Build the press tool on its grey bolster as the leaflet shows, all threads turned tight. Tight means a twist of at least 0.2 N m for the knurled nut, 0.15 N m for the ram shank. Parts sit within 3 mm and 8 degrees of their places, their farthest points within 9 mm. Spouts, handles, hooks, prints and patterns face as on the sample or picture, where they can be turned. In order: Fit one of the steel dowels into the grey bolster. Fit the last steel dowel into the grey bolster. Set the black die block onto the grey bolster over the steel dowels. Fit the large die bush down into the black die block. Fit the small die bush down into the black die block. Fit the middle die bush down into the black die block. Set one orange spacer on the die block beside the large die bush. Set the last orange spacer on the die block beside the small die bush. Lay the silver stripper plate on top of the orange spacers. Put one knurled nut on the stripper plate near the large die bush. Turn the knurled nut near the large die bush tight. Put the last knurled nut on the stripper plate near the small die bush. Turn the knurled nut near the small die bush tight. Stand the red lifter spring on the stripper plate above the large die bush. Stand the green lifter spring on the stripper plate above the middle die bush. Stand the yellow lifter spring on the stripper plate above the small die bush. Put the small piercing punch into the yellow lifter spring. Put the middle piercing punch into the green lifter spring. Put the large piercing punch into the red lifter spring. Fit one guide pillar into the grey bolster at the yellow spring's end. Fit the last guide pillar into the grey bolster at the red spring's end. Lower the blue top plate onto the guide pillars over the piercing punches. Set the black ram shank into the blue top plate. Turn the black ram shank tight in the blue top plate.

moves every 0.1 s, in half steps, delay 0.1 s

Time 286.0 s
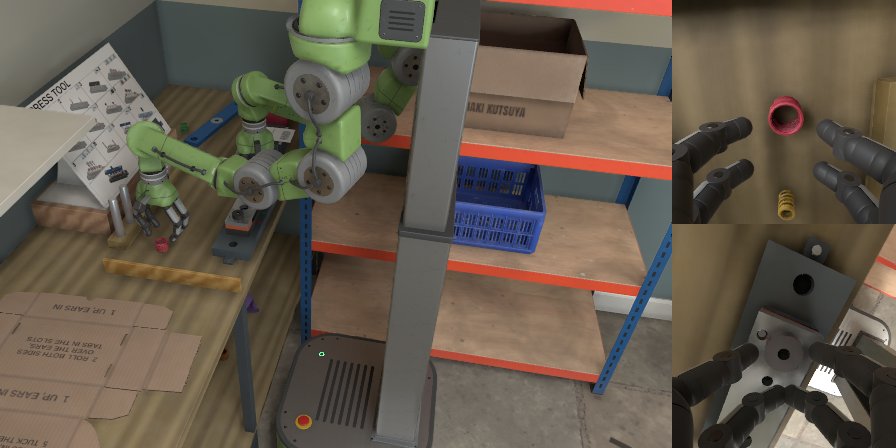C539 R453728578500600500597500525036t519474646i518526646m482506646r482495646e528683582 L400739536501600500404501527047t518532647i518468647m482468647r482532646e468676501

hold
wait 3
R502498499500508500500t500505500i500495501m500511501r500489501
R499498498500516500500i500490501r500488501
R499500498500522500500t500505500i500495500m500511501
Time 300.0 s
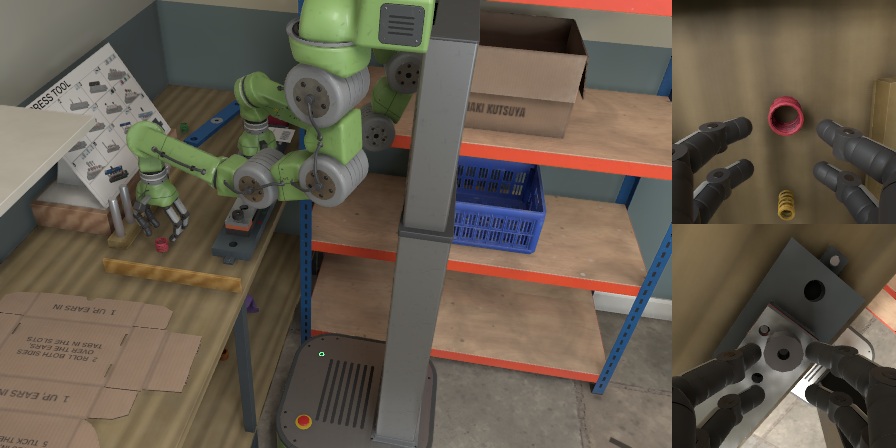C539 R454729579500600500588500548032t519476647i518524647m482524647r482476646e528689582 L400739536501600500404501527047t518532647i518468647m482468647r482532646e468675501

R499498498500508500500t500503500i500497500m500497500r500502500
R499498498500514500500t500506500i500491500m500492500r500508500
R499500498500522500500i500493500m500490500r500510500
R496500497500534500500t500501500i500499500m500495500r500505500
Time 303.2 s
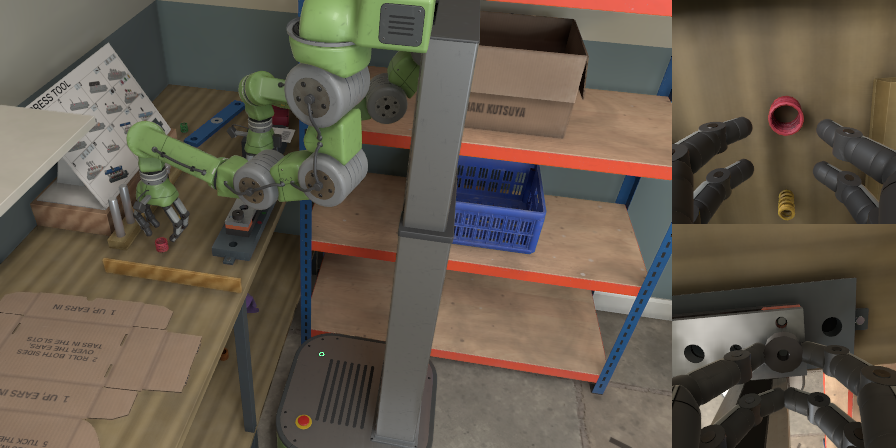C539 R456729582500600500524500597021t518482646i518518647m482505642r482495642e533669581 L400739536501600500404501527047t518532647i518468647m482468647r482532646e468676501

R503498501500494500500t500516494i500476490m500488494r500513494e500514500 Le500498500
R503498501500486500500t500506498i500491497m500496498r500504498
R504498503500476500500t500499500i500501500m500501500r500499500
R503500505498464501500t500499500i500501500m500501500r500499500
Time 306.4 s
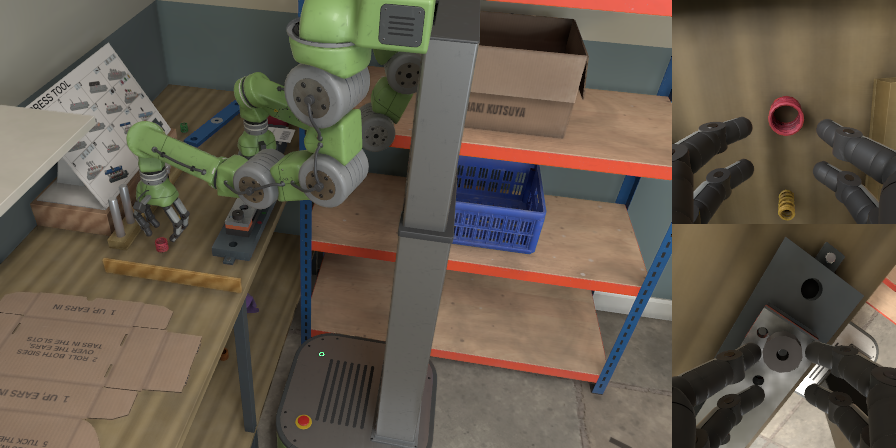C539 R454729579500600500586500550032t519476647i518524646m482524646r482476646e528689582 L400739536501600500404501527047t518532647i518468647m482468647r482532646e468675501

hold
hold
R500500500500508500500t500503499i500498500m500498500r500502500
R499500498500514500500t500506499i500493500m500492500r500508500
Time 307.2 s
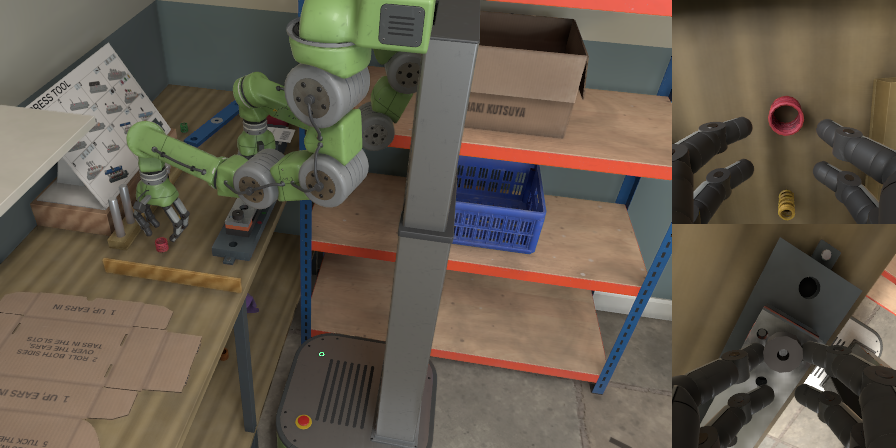C539 R453729579500600500597500524025t518479647i518521647m482516647r482484647e527688582 L400739536501600500404501527047t518532647i518468647m482468647r482532646e468675501

R484500499500608500500t500516494i500477491m500481491r500519491
R486498503501610502500t500522490i500469485m500475486r500525486
R486498507501610502500t500521491i500470486m500482490r500518490
R487498509500612500500t500521491i500469485m500483491r500517491
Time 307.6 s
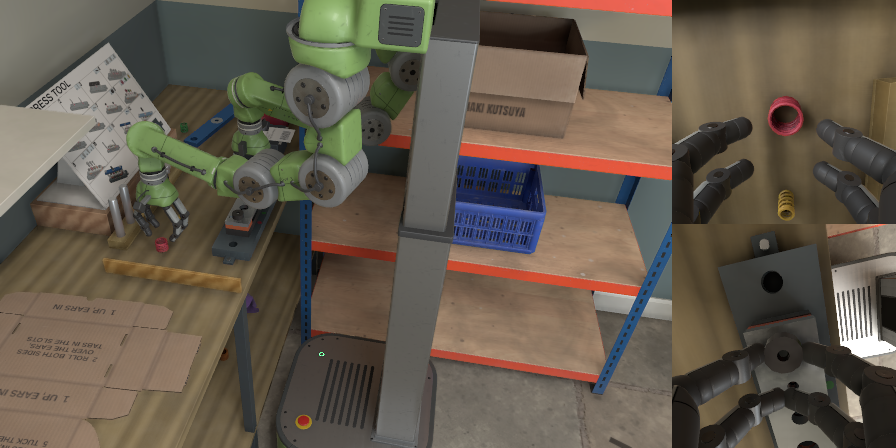C539 R449729579500600500584500446022t518481646i518519646m482505642r482495642e524684582 L400739536501600500404501527047t518532647i518468647m482468647r482532646e468675501

R490498512500612500500i500469486
R494498514500610500500e493490499
R496498515500610500500
R499498516500610500500
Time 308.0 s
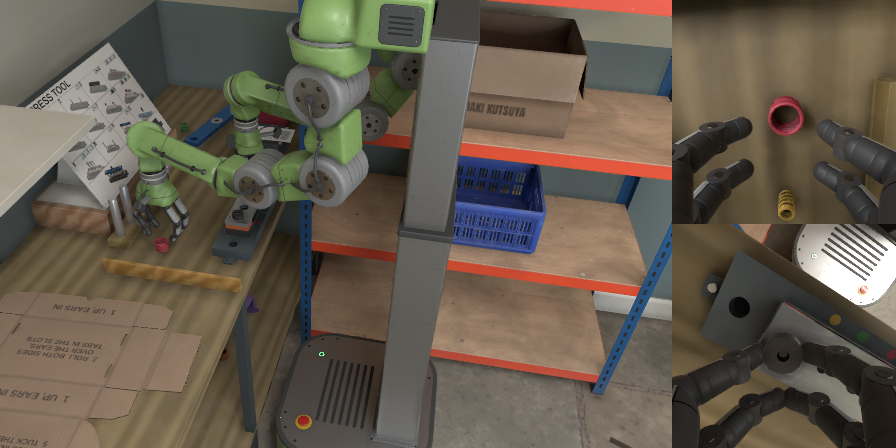C539 R447729582500600499518499402022t518481646i518519646m482505642r482495642e523681581 L400739536501600500404501527047t518532647i518468647m482468647r482532646e468675501

R503498516500612500500
R506498517502610499500
R510498515502610499500
R512498512500610500500
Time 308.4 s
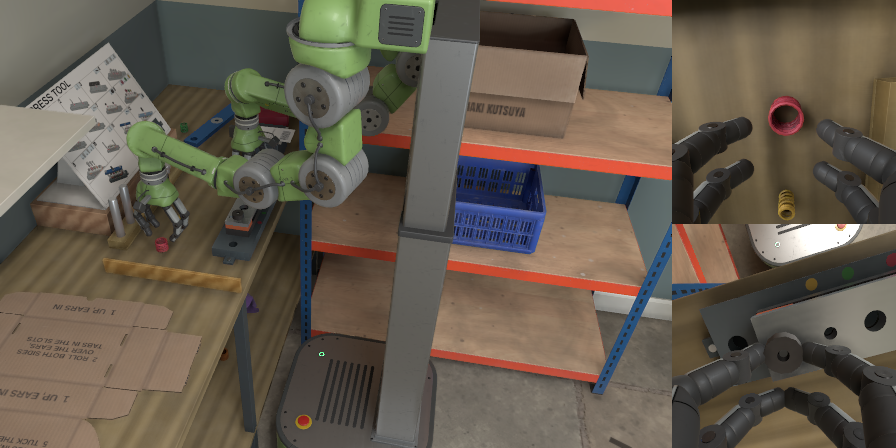C539 R448729585500600500449500414022t518481646i518519646m482505642r482495642e524678581 L400739536501600500404501527047t518532647i518468647m482468647r482532646e468675501

R516498510500610500500e517488498
R517498507500610500500
R520498504500610500500
R520498499500610500500
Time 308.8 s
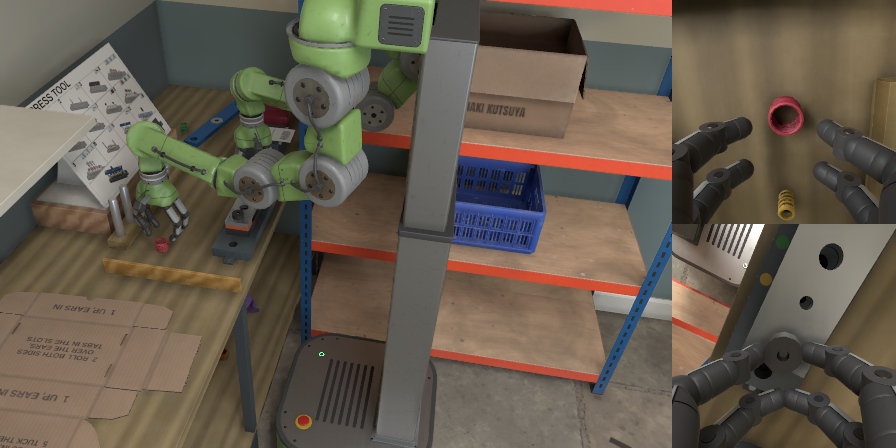C539 R451729588500600500401500488022t518481646i518519647m482505642r482495642e528673580 L400739536501600500404501527047t518532647i518468647m482468647r482532646e468675501

R519498497500612500500
R519498493500610500500
R517498489500610500500
R514498487500610500500
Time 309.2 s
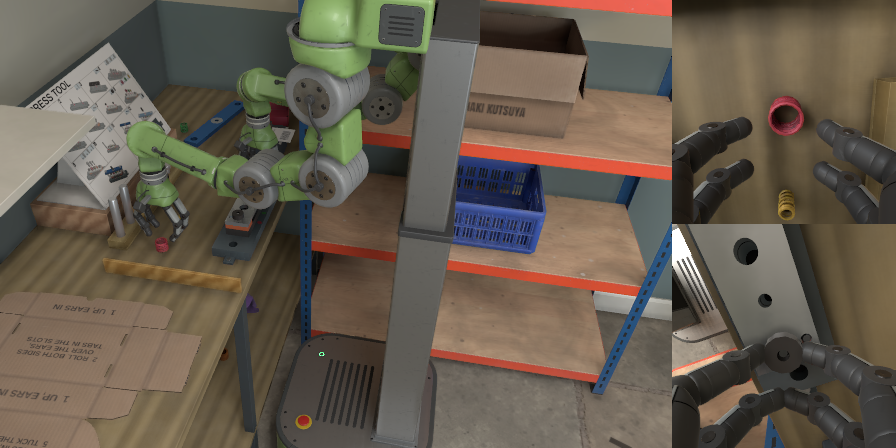C539 R455729587500600500424500564022t518481646i518519647m482505642r482495642e532669580 L400739536501600500404501527047t518532647i518468647m482468647r482532646e468675501

R513498485500612500500
R509498482500612500500
R505498482500610500500
R503498483498604501500
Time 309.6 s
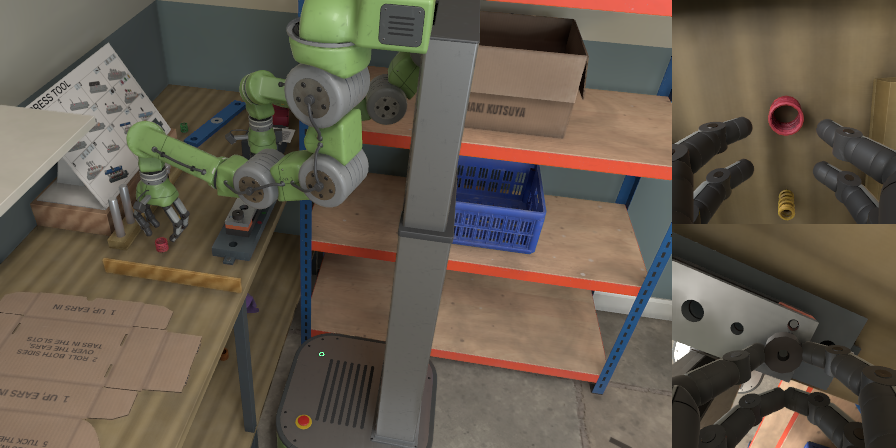C539 R456730583500600501495499600022t518481646i518519647m482505642r482495642e533669581 L400739536501600500404501527047t518532647i518468647m482468647r482532646e468675501

R501498488498566501500
hold
R502498499500504500500
R502498499
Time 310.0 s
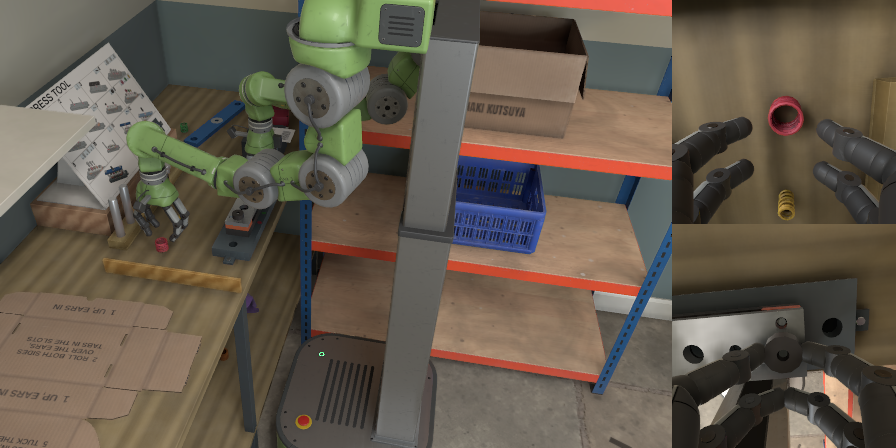C539 R456730582500600500524500597022t518481646i518519647m482505642r482495642e533669581 L400739536501600500404501527047t518532647i518468647m482468647r482532646e468675501

hold
R502498499500498500500t500516494i500476490m500487494r500513494
R502498499500494500500t500505498i500492497m500495498r500504498
R503498501500486500500t500499500i500501500m500501500r500499500
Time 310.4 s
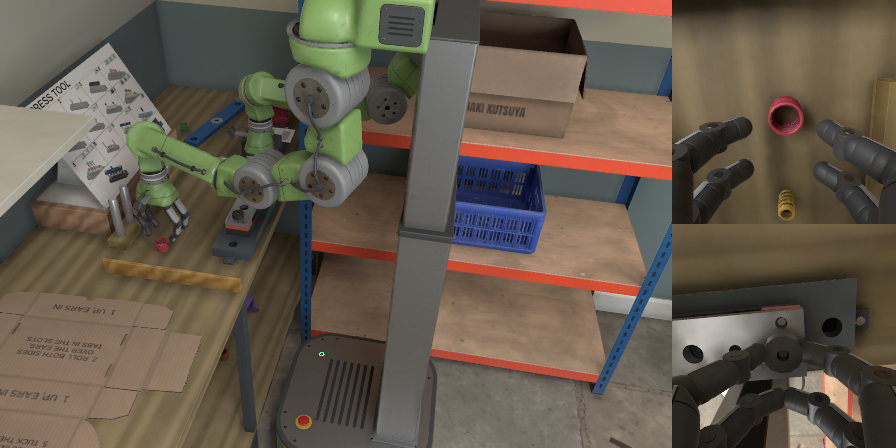C539 R456729582500600500523500597022t519481646i518519647m482505642r482495642e533669581 L400739536501600500404501527047t518532647i518468647m482468647r482532646e468675501

R504498503500478500500t500499500i500501500
R502498504500466500500t500498500i500501500m500502500r500499500
R500500509500436500500t500498500i500502500m500502500r500498500
R500500513500406500500t500496500i500504500m500507501r500493501
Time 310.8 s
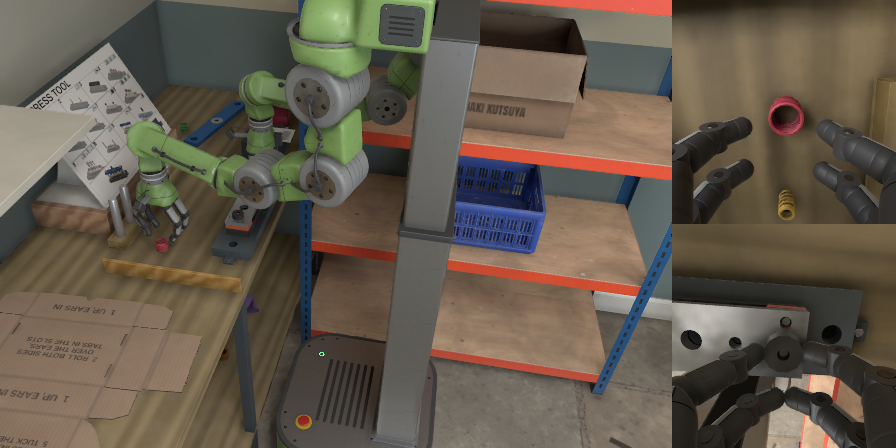C539 R456729583500600500502500600027t519479646i518521647m482508643r482492643e533670581 L400739536501600500404501527047t518532647i518468647m482468647r482532646e468675501

R496500515500392500500t500497500m500512503r500488503
R495498516500390500500t500499500i500502500m500512503r500488503
R490498512500390500500m500510502r500490502
R489500510500388500500m500506501r500494501
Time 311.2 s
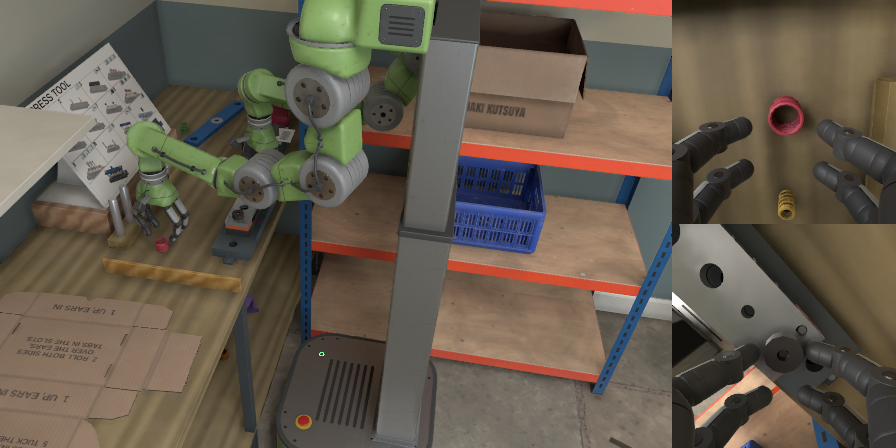C539 R455729586500600500431500572033t519476646i518524647m482519645r482481645e532673580 L400739536501600500404501527047t518532647i518468647m482468647r482532646e468675501

R486500507500388500500
R484498503500390500500m500502501r500498501
R484498499501390502500
R485498496500388500500
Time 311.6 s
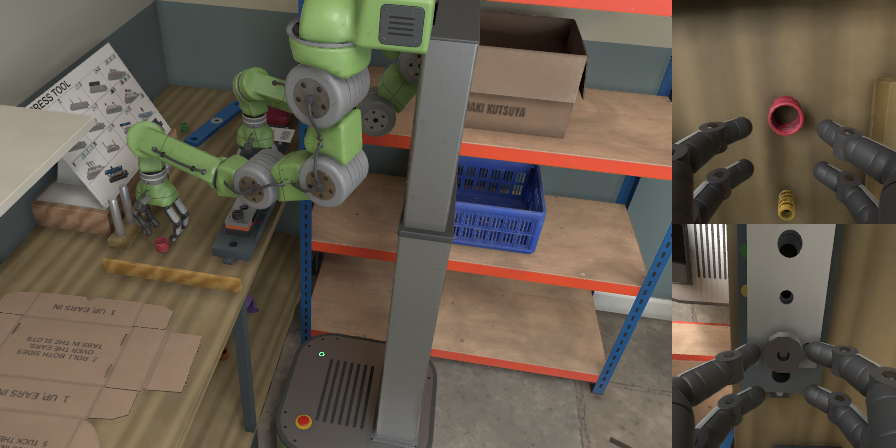C539 R451729588500600500401500488033t519476646i518524647m482524646r482476646e527678580 L400739536501600500404501527047t518532647i518468647m482468647r482532646e468675501

R486498494500390500500
R488500490500390500500
R489500487500388500500
R490498485500390500500
